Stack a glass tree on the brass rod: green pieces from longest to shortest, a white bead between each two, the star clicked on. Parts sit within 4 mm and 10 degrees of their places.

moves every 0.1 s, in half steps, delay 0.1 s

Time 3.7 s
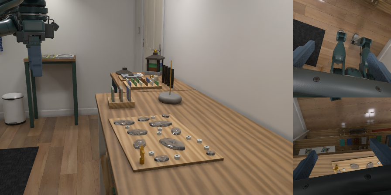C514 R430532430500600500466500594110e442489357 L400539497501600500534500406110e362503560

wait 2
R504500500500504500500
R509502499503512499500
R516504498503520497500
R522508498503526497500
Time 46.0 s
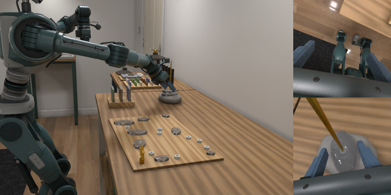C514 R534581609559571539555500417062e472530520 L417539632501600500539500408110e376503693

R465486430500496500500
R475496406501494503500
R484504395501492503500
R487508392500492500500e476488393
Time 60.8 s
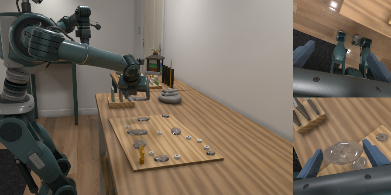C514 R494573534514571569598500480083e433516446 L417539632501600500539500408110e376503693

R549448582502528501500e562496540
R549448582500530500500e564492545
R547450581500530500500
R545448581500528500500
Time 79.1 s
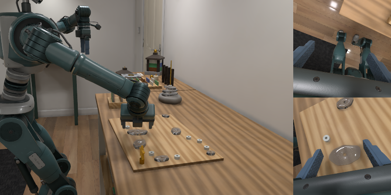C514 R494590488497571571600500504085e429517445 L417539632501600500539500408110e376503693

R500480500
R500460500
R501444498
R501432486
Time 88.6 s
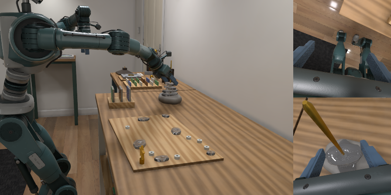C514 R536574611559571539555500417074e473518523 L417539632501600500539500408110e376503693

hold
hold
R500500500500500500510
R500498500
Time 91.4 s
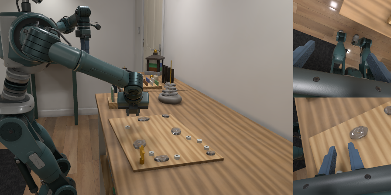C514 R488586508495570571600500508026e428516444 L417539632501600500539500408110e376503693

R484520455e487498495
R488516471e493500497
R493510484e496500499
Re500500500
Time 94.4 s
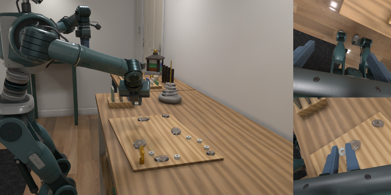C514 R494575520507571570599500489015e428516444 L417539632501600500539500408110e376503693

R543450592501530498500
R543450592501530498500e558492534 Le501500498
R543450592500530500500
R543448592500530500500
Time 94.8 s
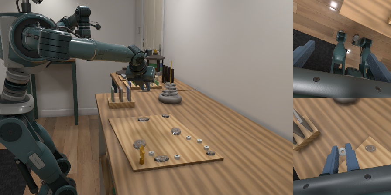C514 R503565540523571567595500468015e438516450 L417539632501600500539500408110e376503693

R541452592502530501500
R542450590502530501500
R543452588500530500500
R542450590500530500500e562462583
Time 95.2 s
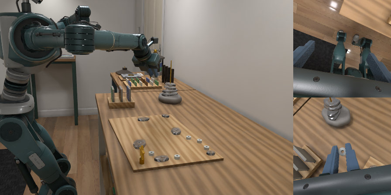C514 R512554559536571561586500449015e453512462 L417539632501600500539500408110e376503693

R541450592500532500500e558462592
R542452590500530500500e551466598
R543458592500528500500e546472607
R544466595500528500500e537476612
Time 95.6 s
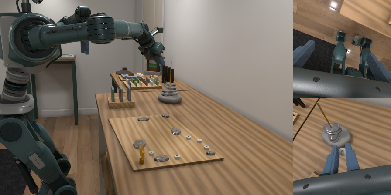C514 R521543579548571551573500431015e466504481 L417539632501600500539500408110e376503693

R542480594501524498500e529480617
R541490592501520498500
R535500579500514500500
R528510560502510501500
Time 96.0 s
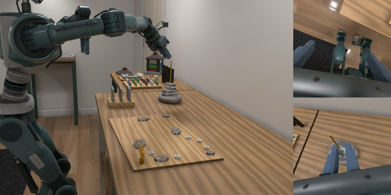C514 R530538599557571542559499420015e472500506 L417539632501600500539500408110e376503693

R519514540
R512514524
R506508511500500500500
hold
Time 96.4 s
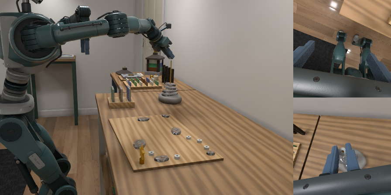C514 R534540609559571540556500417015e473502518 L417539632501600500539500408110e376503693

hold
hold
R501502503
R502506505
R503508503
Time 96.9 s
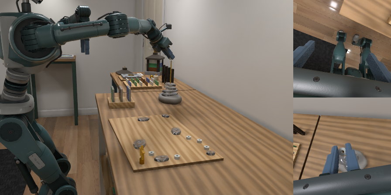C514 R535540610559571539556500417015e473502519 L417539632501600500539500408110e376503693

R502510501
R500516500
R500528500
R500552500
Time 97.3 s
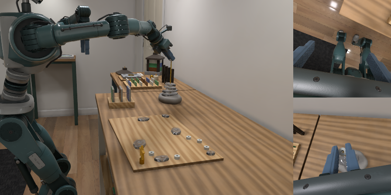C514 R535543610559571539556500417015e473503520 L417539632501600500539500408110e376503693

R500572500
R500586500
R500588500
R498582499e501536507
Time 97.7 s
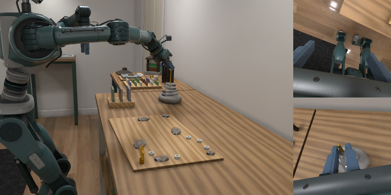C514 R535556610559571539556500417015e474510520 L417539632501600500539500408110e376503693

R498568499e500524506
R498546499e500518506
R500526500
R500512500
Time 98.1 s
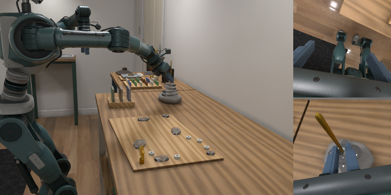C514 R535571610559571539555500417015e474516521 L417539632501600500539500408110e376503693

hold
hold
R498502499500500500511
R498498499
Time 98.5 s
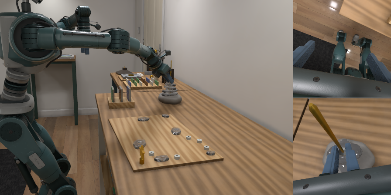C514 R535572610559570540556500417015e474517521 L417539632501600500539500408110e376503693

R495490496
R489482489499502502528
R474476473500504500500
R462478455500508500500
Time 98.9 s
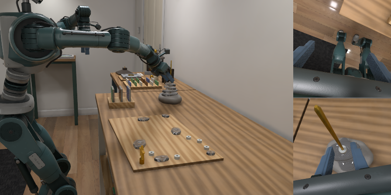C514 R533570608559571539555500416039e474516520 L417539632501600500539500408110e376503693

R468490429500520500500
R482502411500530500500
R490510401499536502500e494498444
R491514398499540502500e492496445
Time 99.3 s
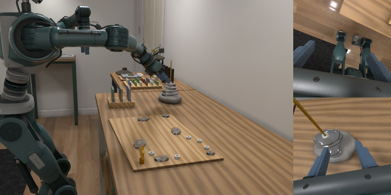C514 R527568592565570529541500409054e474514507 L417539632501600500539500408110e376503693

R491514398498540499500e491500451
R491514399498540499500e490504451
R491514399500540500500e489504457
R489516397499540502500
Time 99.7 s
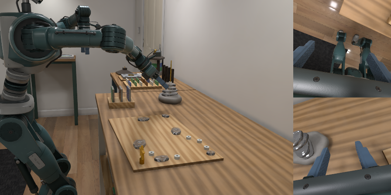C514 R525571571570570509512500401054e472514496 L417539632501600500539500408110e376503693

R487514398499540502500
R484514399498540499500
R483512396498540499500
R482512398500538500500
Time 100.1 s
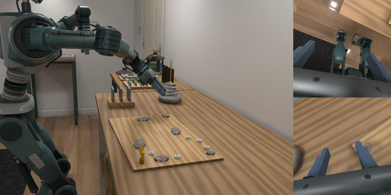C514 R522574549570570488483500402054e468515486 L417539632501600500539500408110e376503693

R482514400500538500500e480498458
R480514399499540502500e479502461
R477512401499540502500e478504463
R475514402498540499500
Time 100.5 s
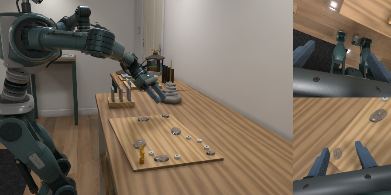C514 R518577527563571469455500411054e464516476 L417539632501600500539500408110e376503693

R475514402498540499500
R474514403500540500500
R472512403500540500500
R469514404499540502500
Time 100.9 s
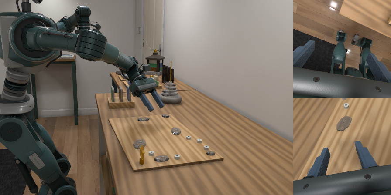C514 R512580506551571451431500428054e458517468 L417539632501600500539500408110e376503693

R470512406499538502500
R470512408498538499500
R468514408498540499500
R467514409500540500500
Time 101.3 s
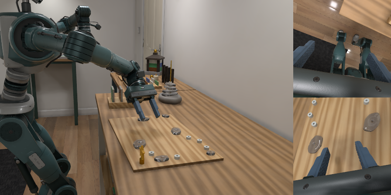C514 R505583486535571438413500450054e451518460 L417539632501600500539500408110e376503693

R468516412500534500500
R471518415500528500500
R478522427500518500500
R483522439500510500500
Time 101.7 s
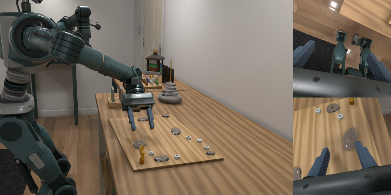C514 R499586467520571432404500472054e443519453 L417539632501600500539500408110e376503693

R488520454
R493514469
R497506486500500500500
hold
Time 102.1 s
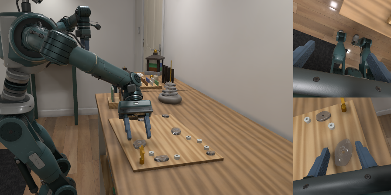C514 R497590458518571432403500475054e438518450 L417539632501600500539500408110e376503693

hold
R501508496
R503514493
R503518493
R501516498
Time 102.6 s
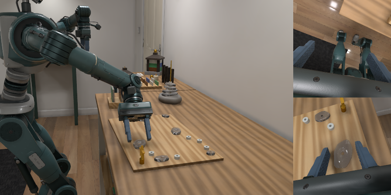C514 R497592457518571432403500475054e438519450 L417539632501600500539500408110e376503693

R500512500
R500508500
hold
hold
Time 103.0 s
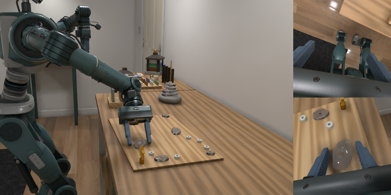C514 R497594457518571432403500475054e439519450 L417539632501600500539500408110e376503693

R500502500500500500477
hold
hold
hold
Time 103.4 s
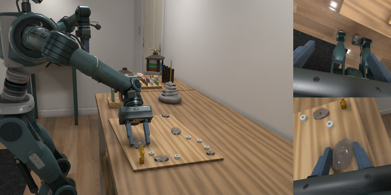C514 R497595457518571431403501475044e439519450 L417539632501600500539500408110e376503693

hold
hold
R500490500
R499476502
R506456511500496500500
